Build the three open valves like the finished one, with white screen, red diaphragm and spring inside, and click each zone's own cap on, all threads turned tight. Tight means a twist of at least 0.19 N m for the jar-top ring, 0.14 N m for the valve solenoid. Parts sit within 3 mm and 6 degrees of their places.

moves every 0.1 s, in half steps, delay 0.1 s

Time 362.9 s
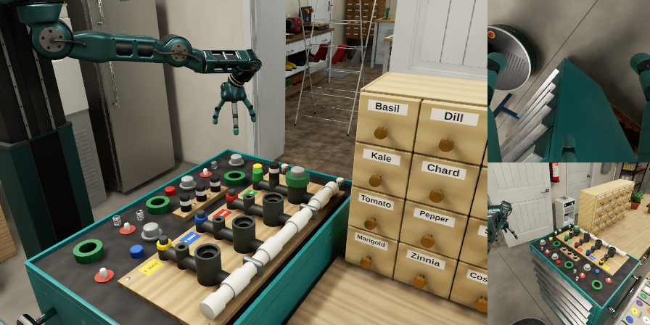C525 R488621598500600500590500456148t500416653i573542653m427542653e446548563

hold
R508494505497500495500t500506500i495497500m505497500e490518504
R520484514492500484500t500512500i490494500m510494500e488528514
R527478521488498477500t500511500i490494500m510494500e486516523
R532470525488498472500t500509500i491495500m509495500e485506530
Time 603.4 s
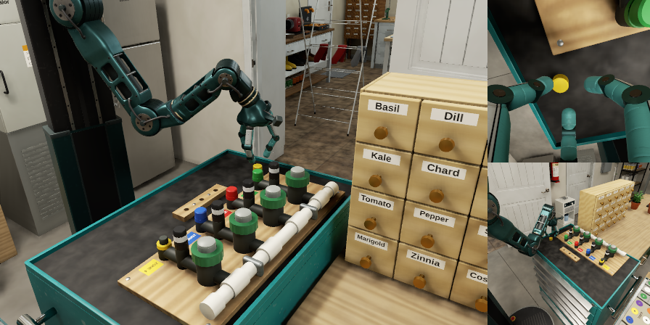C525 R506614508500600499401500483043t500470653i526515653m475515652e432587518

hold
R500500500
hold
R500504500t500504500i497498500m502499501
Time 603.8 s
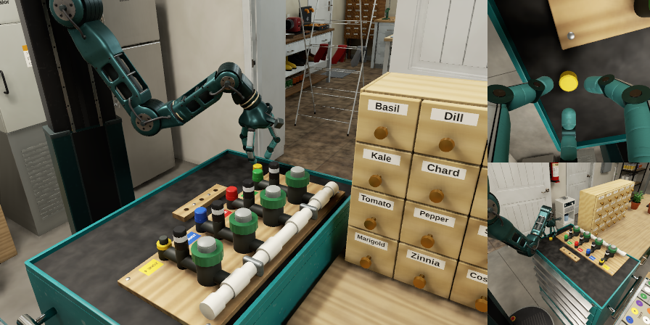C525 R507616511500600500401500483043t500470653i526515653m475515652e431587519

R500522500t500506500i495497500m503498501
R499540498t500506500m504498500
R499538498t500506500i495497500m505497500
R500526500t500506500i495497500m505497500
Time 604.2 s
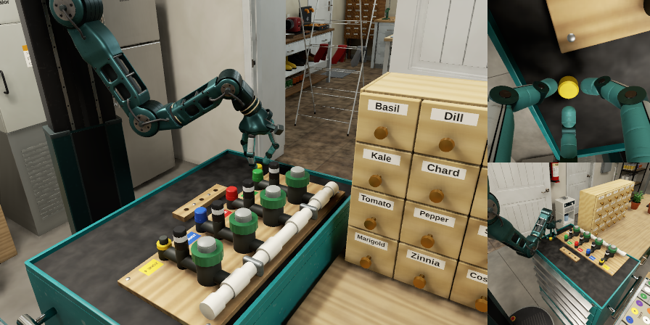C525 R507621511500600500402500483033t500476653i521512653m478513653e430588520

R500512500t500506500i495497500m505497500
Rt500506500i495497500m505497500
Rt500502499i498499499m502499499
Rt500505497i494497497m506497497
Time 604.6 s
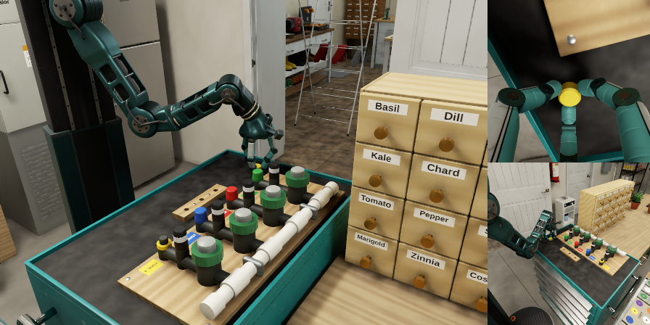C525 R507623511500600500402500483024t500482654i518510653m481511654e429589520

R500496500t500508496i490494495m510494495
R500488496t500510496i488493494m512493494
R492472484t500509496
R484460465
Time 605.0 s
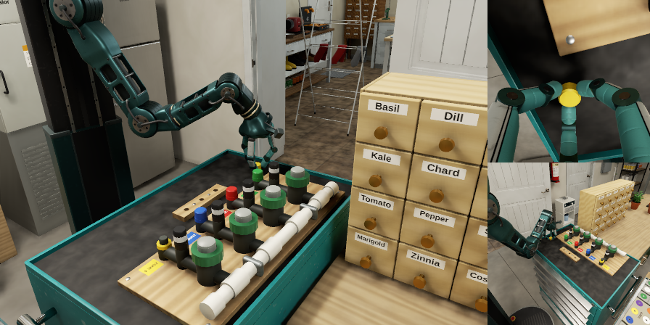C525 R506622510500600500402500483022t500482652i517510652m482510653e429588520

R471458441
R461462421
R456468409
R455474408
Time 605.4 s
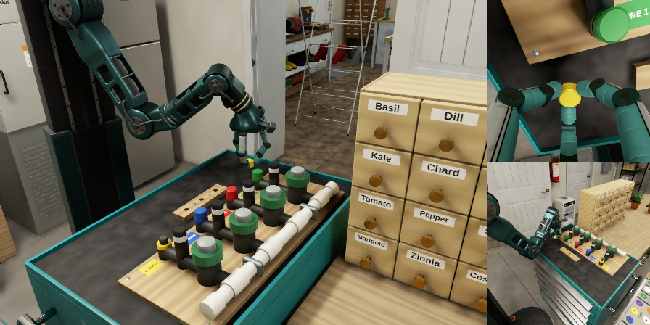C525 R500613497500600500401500483022t500483652i517510652m482510652e428588515

R454480409
R454482409
R455484408
R455486408
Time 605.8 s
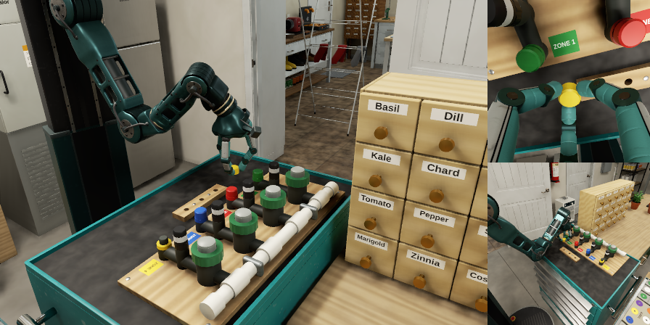C525 R490609477500600500402500483022t500483652i517510652m482510652e426587505

R455488408
R454488406
R454490406
R454490406
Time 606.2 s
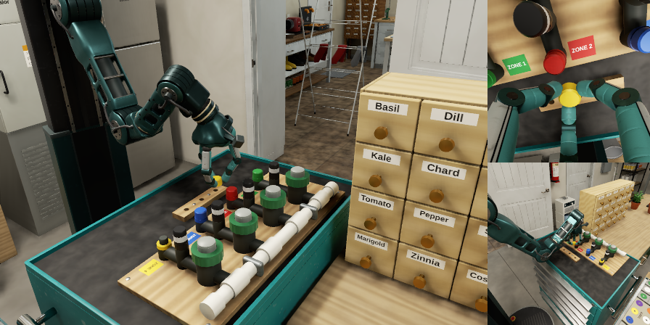C525 R480606457500600500402500483022t500483652i517510652m482510652e424584495

R453492407
R454494409
R454496406
R454498406
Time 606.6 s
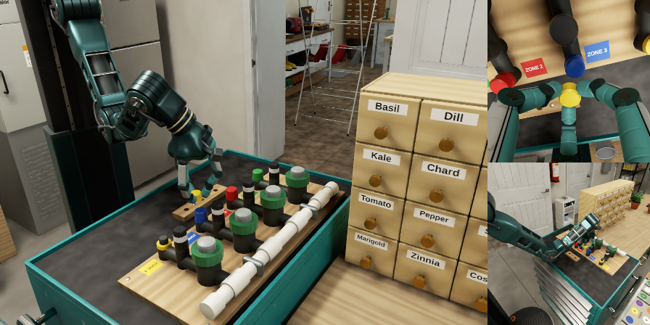C525 R470605437500600500402500483022t500483652i517510652m482510652e421579483

R454498406
R456502409
R461508421
R469512437
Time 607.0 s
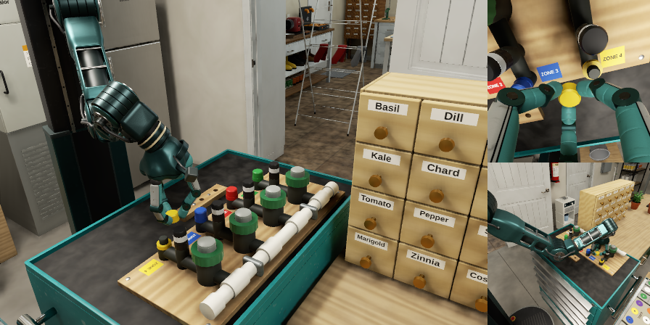C525 R461605417500600501402500483022t500483652i517510652m482510652e418571471

R481508465
hold
R501500502
hold
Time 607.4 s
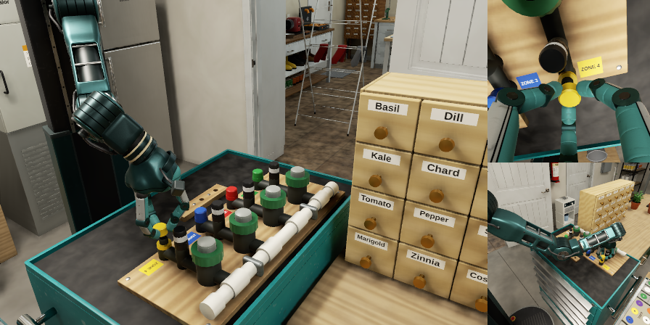C525 R457606410500600500402500483022t500483652i517510652m482510652e416566466

hold
hold
R502506499503502501500t500515492i480490488m520489488
R503512498507502503500t500524486i470483478m531482478
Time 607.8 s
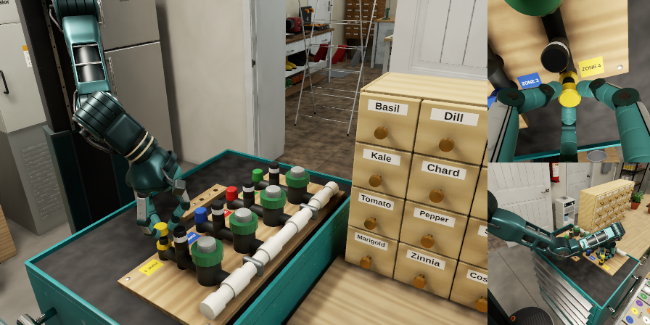C525 R458607410500600500401500483022t500483652i517510652m482510652e416567466

R503518498505500501500t500528483i466481474m535480474
R502522499i467482474
R500522500i467482474m534481474
R500520500i467482474
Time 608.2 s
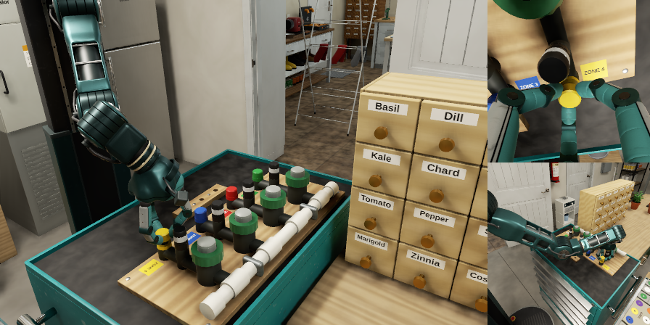C525 R458611410499600503401500483019t500484652i516509651m483510652e417565465

R500522500i467482475
R500522500
R500528500
R500534500
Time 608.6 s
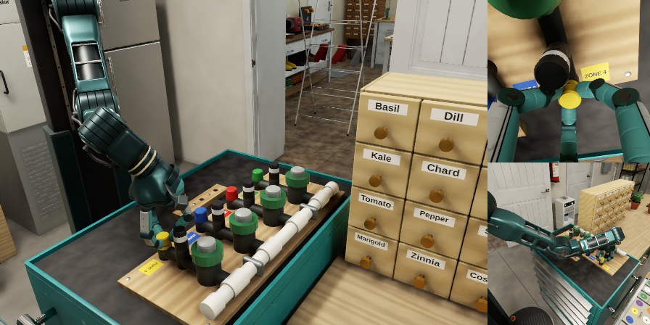C525 R458613410500600502401500483019t500484651i516509651m483510651e416565465

R500534500
R499532498
R499522498
R500510500
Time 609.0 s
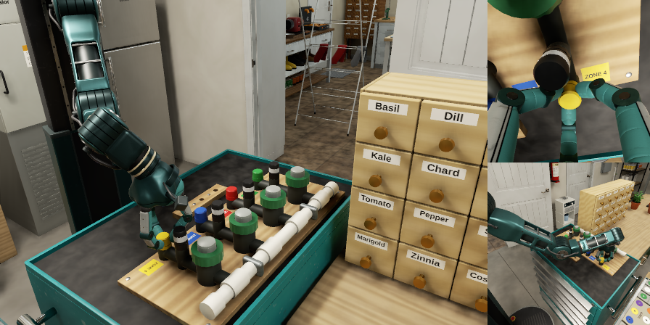C525 R458613410500600502401500483019t500484651i515509651m483510651e416565465

R500502500
R500496500
hold
R500496500
